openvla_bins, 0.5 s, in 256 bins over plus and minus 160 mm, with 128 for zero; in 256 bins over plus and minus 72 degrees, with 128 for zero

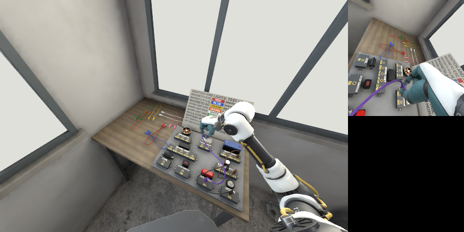R 158 98 596, -6 79 61, -59 -52 62, 0, tips 17 35 124, 16 56 125, 6 45 63, -10 43 56, -22 42 50. Base. Camera 667, 0 -77 -64

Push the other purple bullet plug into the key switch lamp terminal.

127 128 128 128 128 128 1 128 128 128 128 128 128 128 128 128 128 128 128 128 128 128 133 153 121
